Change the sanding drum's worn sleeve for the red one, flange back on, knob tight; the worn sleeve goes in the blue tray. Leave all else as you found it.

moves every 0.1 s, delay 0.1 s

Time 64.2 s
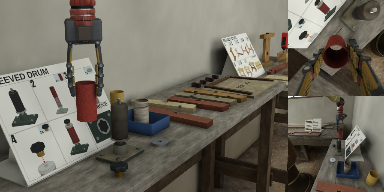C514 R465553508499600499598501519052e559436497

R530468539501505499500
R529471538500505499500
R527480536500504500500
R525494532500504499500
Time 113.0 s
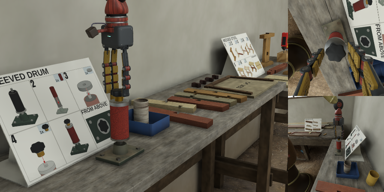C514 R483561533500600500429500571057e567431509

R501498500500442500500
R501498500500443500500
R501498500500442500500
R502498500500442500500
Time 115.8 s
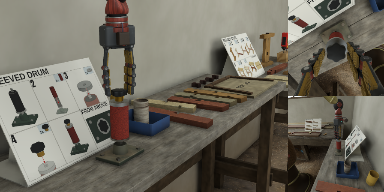C514 R483561533500600500587500550050e567431509

R501498500
hold
hold
R501498500500512500500
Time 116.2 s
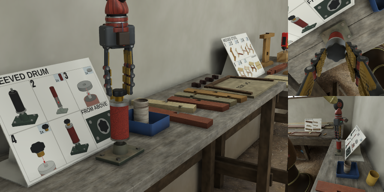C514 R483561532500600500587500550045e567432509

R501498500500534500500
R501498500500551500500
R501498500500557500500
R501498500500557500500
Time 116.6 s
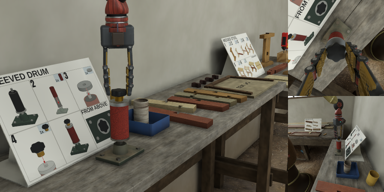C514 R483561533500600500600500503045e567432509

R501498500500557500500
R501498500500558500500
R501498500500558500500
R501498500500558500500
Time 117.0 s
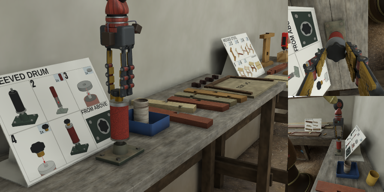C514 R483561533500600500571500430045e567432509

R501498500500557500500
R501498500500557500500
R501498500499558500500
R501498500499558500500
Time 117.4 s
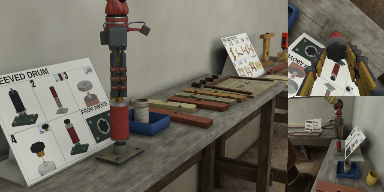C514 R483561533500600500500500400045e567432509

R501498500499558500500
R501498500499558500500
R501498500500558500500
R501498500500558500500
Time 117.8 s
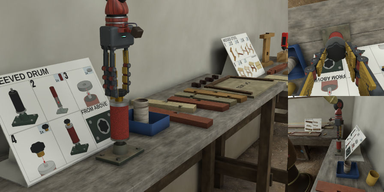C514 R483561533500600500427500431045e567432509

R501498500500557500500
R501498500500551500500
R501498500500540500500
R501498500500532500500
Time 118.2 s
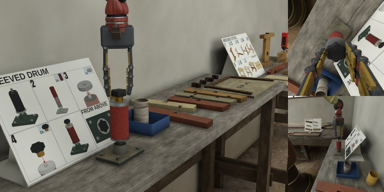C514 R483561533500600500400500499045e567432510

R501498500500528500500
R501498500500528500500
R501498500500528500500
R501498500500528500500
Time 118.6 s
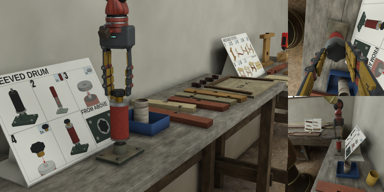C514 R483561533500600500407500536045e567432509

R501498500500529500500
R501498501500530500500
R501498501500530501500
R502498501500524501500
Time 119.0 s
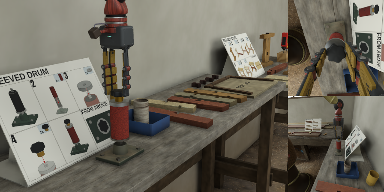C514 R483561532500600499426501568045e566432510

R503498501501514500500
hold
hold
R502498501500504500521
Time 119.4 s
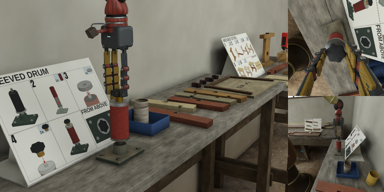C514 R483561532500600500437500577045e567432509

hold
hold
hold
hold
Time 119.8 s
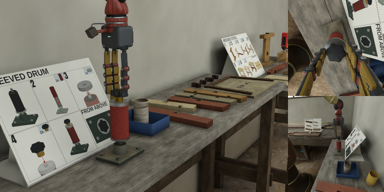C514 R483561533500600500438500579050e567432510

hold
hold
hold
R502496500500500500534
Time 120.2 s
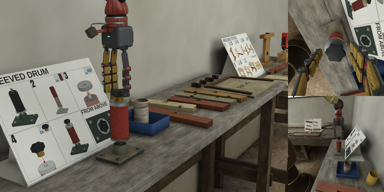C514 R483561533500600500439500580066e567432510

R502486500
R502473500
R505457499
R511449497
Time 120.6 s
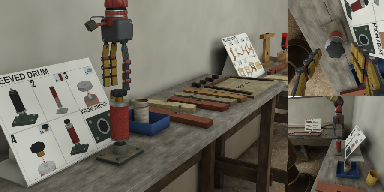C514 R483554533500600500439500579072e568429509

R519447495
R527453492
R527464492
R521475494
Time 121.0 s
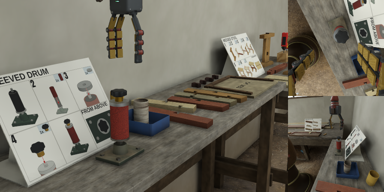C514 R491535530499600500439499580100e579417506

R512487497
hold
hold
hold
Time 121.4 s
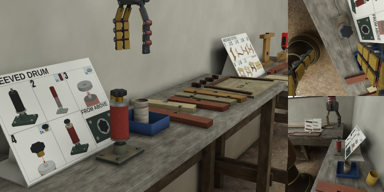C514 R495531529500600500439500579100e585413504

hold
hold
hold
R503498500
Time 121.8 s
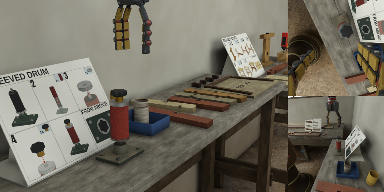C514 R495531529500600500439500579100e585413504

R503498500
hold
hold
hold
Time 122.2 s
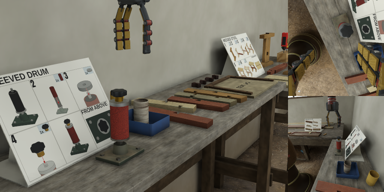C514 R495531529500600500439500579100e585413504

hold
hold
hold
hold
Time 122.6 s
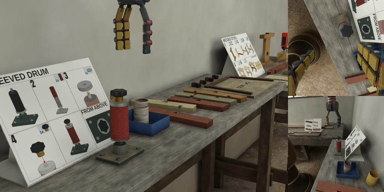C514 R495531529500600500439500579100e585413504

hold
